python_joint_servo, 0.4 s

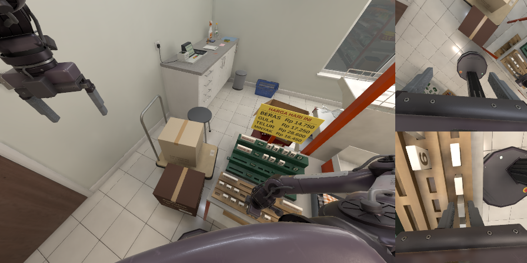R joints 39 74 -102 110 -32 -30 62, 225 -323 44, 0 0 -100, -76 65 0, 26. L joints 156 28 -139 94 -81 54 136, 474 227 596, 0 0 -100, 0 -100 0, 110. Torso joints 900. Base. Head -14 48. Camera 131 -20 829, 65 -16 -74, -24 -97 0
right.servo_j([0.673, 1.289, -1.776, 1.921, -0.551, -0.525, 1.075])
right.gripper.move(0.026)
left.servo_j([2.721, 0.480, -2.432, 1.648, -1.406, 0.935, 2.367])
left.gripper.move(0.110)
torso.move(0.900)
base.move(0.000, 0.000, 0.000)
head.move(-0.239, 0.836)

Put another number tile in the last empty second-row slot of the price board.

right.servo_j([0.674, 1.290, -1.774, 1.923, -0.554, -0.524, 1.076])
right.gripper.move(0.000)
left.servo_j([2.720, 0.480, -2.432, 1.647, -1.405, 0.935, 2.366])
